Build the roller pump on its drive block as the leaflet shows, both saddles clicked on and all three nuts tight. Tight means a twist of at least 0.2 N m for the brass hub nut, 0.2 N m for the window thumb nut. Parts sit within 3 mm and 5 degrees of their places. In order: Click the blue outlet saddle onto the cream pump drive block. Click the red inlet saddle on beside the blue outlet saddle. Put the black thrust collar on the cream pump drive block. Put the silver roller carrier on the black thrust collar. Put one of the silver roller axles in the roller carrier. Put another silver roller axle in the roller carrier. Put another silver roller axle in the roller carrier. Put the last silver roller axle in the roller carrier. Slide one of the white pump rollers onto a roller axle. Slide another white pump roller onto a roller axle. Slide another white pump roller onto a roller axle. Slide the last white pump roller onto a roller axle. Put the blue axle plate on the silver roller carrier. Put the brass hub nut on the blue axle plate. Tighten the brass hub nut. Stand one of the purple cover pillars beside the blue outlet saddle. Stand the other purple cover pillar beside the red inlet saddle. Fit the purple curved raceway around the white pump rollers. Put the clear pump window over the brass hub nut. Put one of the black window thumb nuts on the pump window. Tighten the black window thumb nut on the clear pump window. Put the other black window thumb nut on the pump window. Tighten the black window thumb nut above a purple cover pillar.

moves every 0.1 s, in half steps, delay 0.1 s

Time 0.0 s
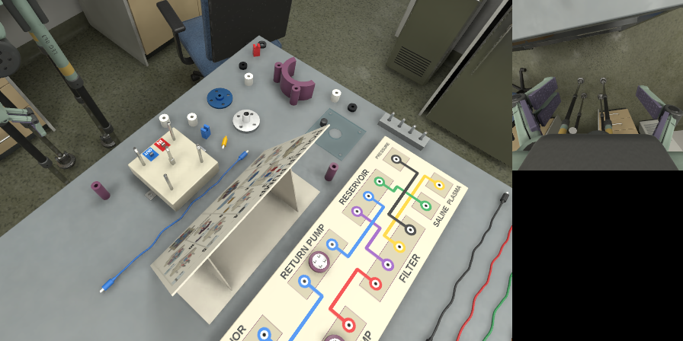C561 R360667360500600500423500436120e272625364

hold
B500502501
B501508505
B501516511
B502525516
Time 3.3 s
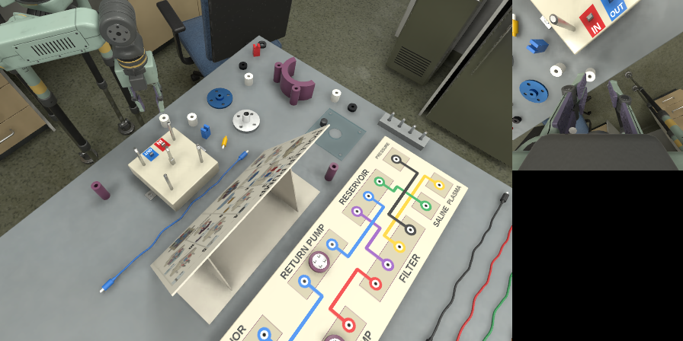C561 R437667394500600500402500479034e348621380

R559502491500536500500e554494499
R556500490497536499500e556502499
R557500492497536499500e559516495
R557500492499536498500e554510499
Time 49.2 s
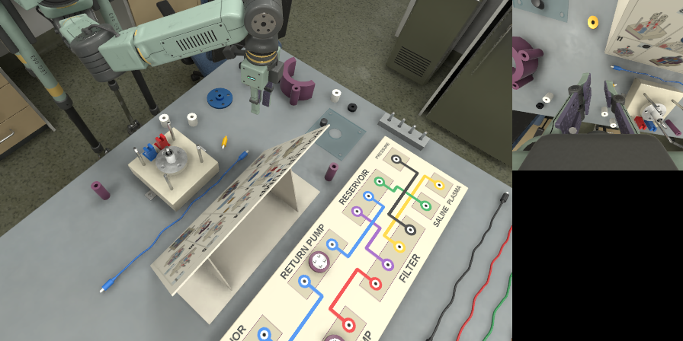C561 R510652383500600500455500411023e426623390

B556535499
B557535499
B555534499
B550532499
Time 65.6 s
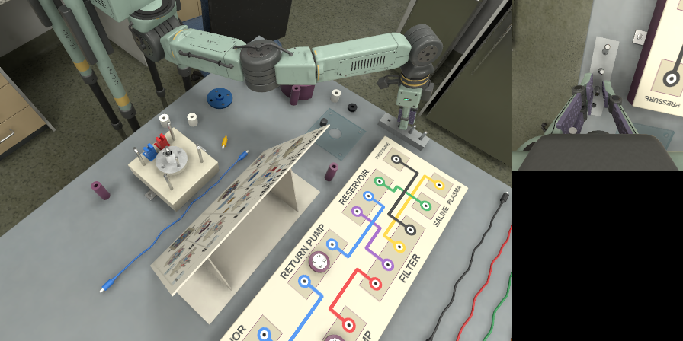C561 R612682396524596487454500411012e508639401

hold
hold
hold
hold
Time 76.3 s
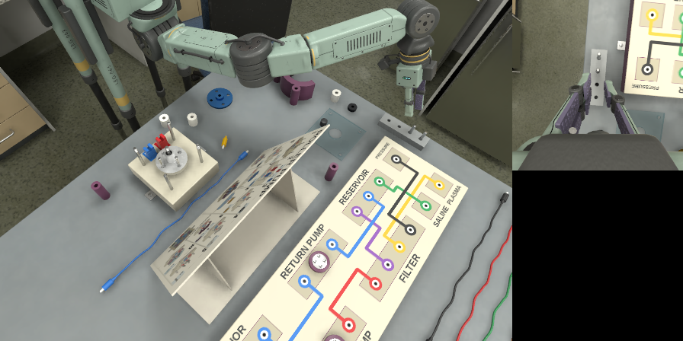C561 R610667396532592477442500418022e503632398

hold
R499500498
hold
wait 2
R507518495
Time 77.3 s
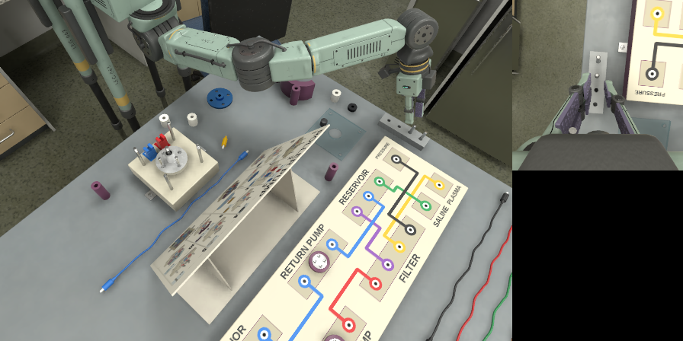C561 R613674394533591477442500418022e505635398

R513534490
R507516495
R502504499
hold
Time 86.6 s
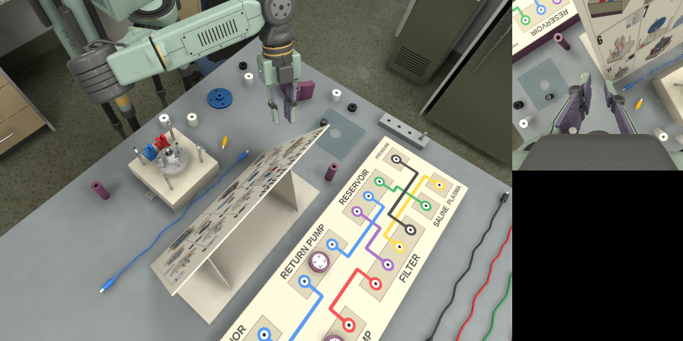C561 R524655377515591462406502467022e433618369

R612510521497482497500
R610512520497482497500
R610512520497482497500
R612512519496480495500e593528516
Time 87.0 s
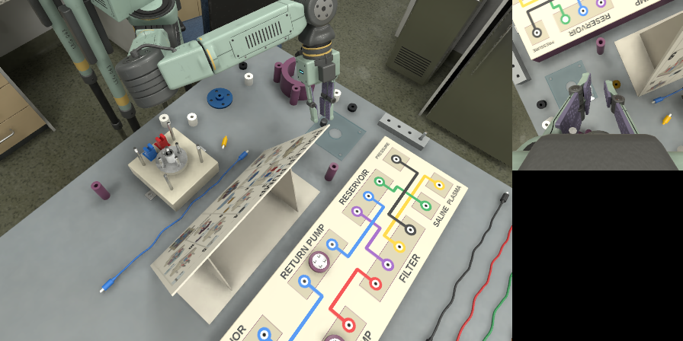C561 R545657381520590462410502457022e454619371

R614512520496480495500e595544515
R614514520496482495500e592536525
R612512519496482495500
R609510518496482495500
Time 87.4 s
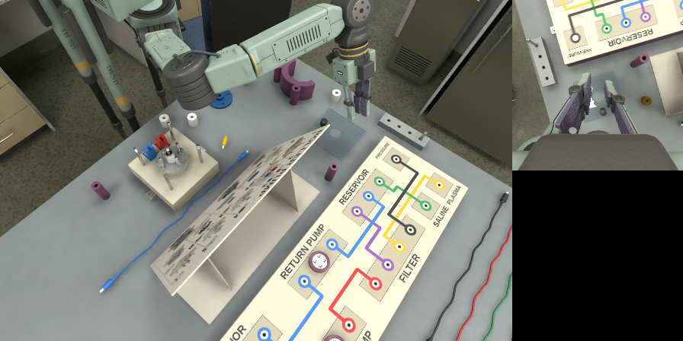C561 R572660387527589464417502444022e474625376

R612510519494482496500
R612512519494482496500
R612514519494482496500
R604516516494484496500
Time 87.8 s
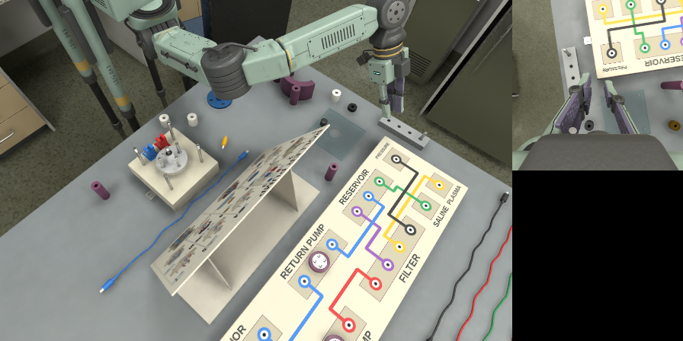C561 R596662391533588465425501433022e491628386

R591516510494488496500
R564518502497492497500
R534520494
R514514492
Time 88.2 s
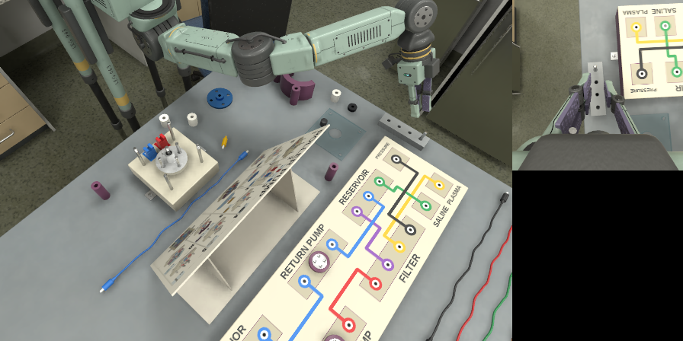C561 R614666394537586465432500427022e505632399

R504504494499498498500
R499500498
hold
hold
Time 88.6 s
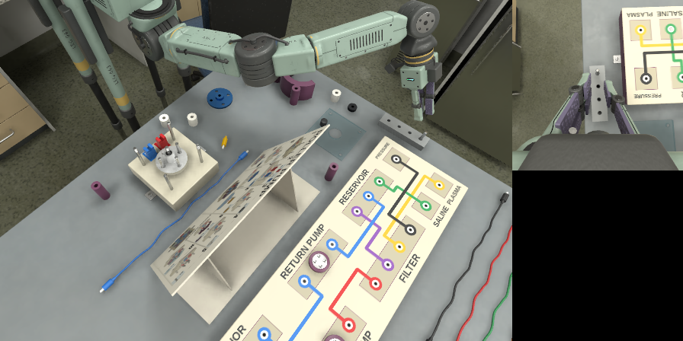C561 R616667393538586465432500426022e506633400

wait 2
R505510496
R509522490
R515536485
R519544483
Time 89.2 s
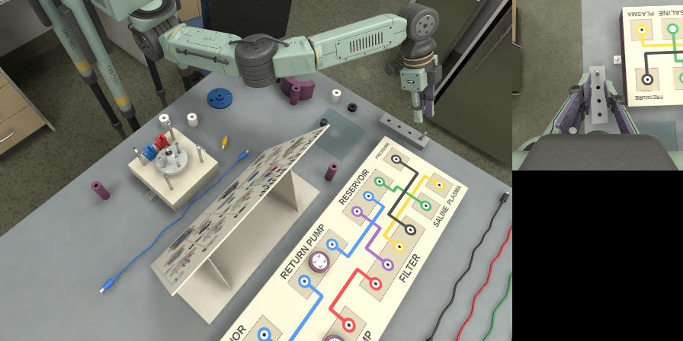C561 R617669392538586465432500426022e506635400

R521546483
R519542483
R514530486
R508520492
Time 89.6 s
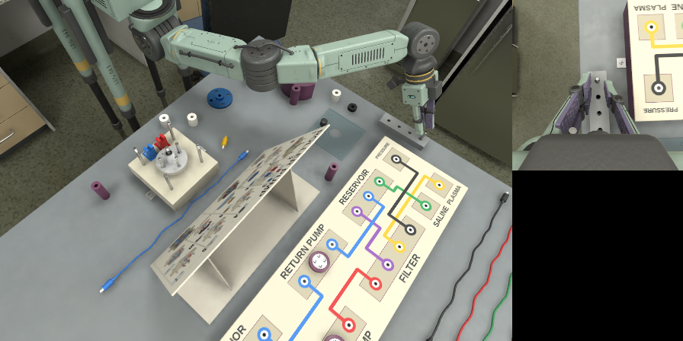C561 R621679388538586465432500426022e509640402

R505510496
hold
hold
hold
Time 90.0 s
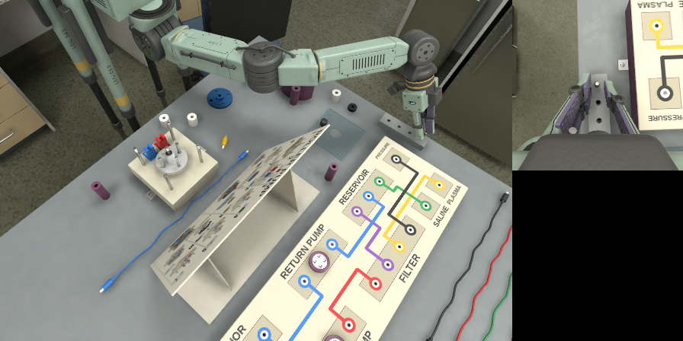C561 R622681387538586465433500426022e510641402

R500498500500500500478
hold
hold
hold
hold
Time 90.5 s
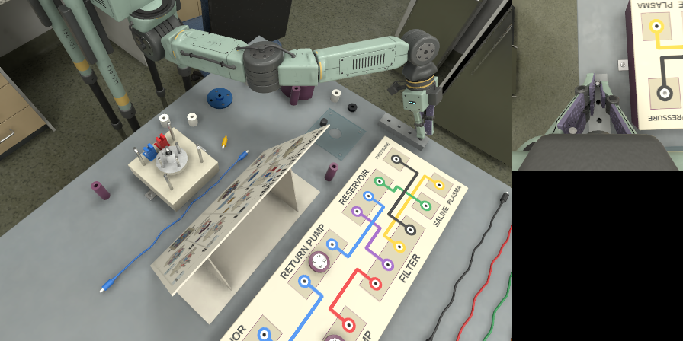C561 R622681387538586465433500426008e510641402

hold
hold
hold
hold
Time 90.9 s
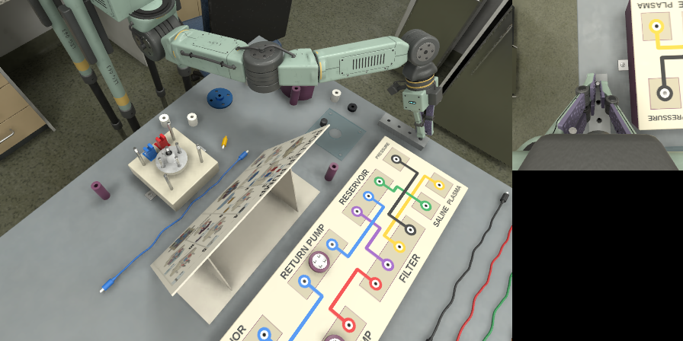C561 R622681387538586465433500426006e510641402

hold
R500484500
R497462499
R488432498
R476416495500502500500
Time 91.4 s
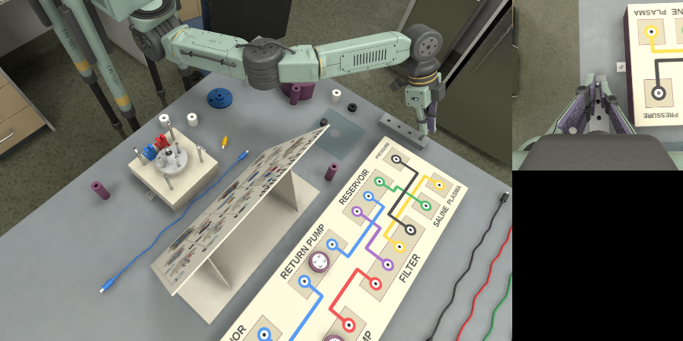C561 R622676387538586465433500426006e510640403

R448424489
R420450483500504500500
R402478478e418482413
R398492477501504502500
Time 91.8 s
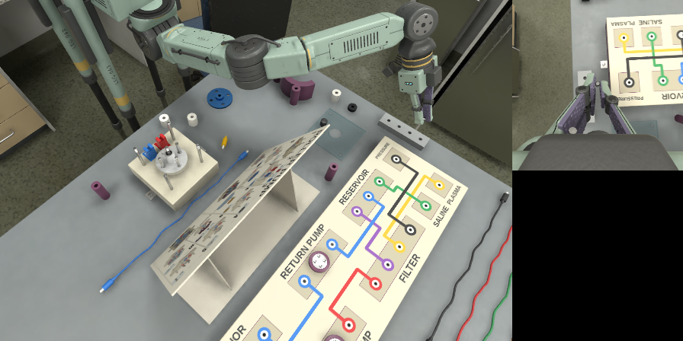C561 R609662385538585464431500428006e501631395

R395502476501504502500
R393506477501504502500
R393508477503504503500
R393508477503506503500
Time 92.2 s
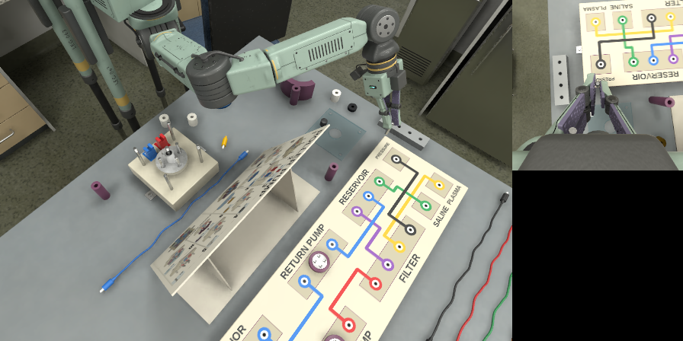C561 R587662380537585463429500429006e482629379

R395508476
R396508478501504502500e409504462
R405506481501504502500e416506470
R414506481501504502500e424504477
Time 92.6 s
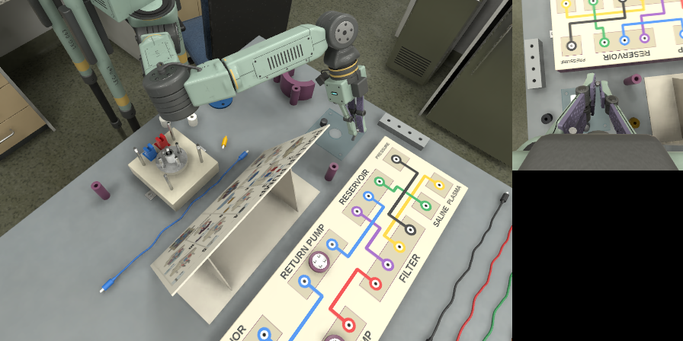C561 R565663375536585462427500431006e462628369

R438504487e445504486
R462504492501502502500
R484504498
R496502500
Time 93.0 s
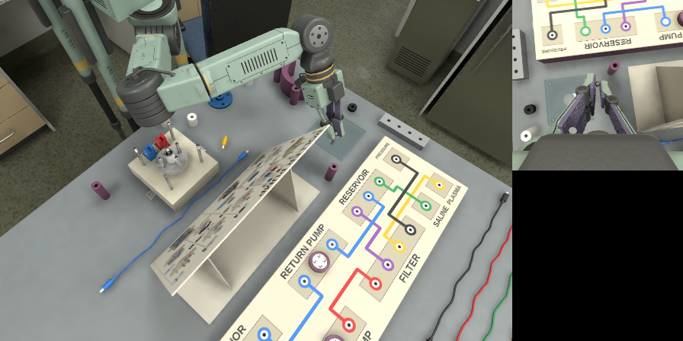C561 R553664373535586462426500433006e449629366

hold
hold
B499500500
B491498500
B478496500
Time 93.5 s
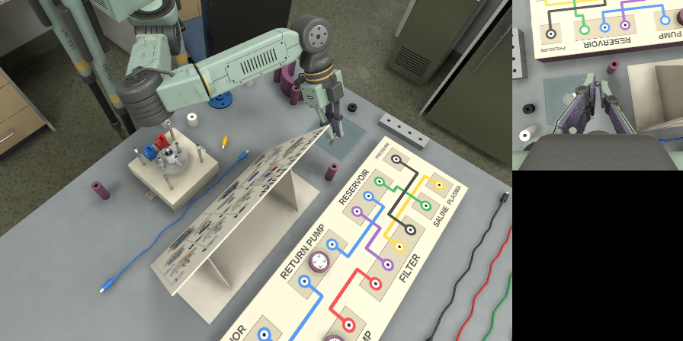C561 R553664373534586462426500433006e449629366

B463493500
B451491500
B444490500
B443490500
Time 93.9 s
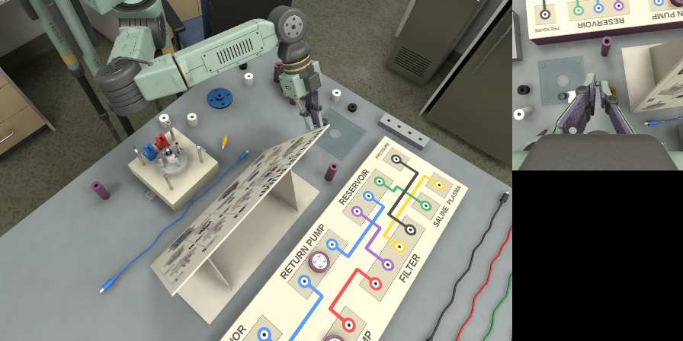C561 R538664381534586462426500433006e437629373

B447490500
B456492501
B469494500
B485497500
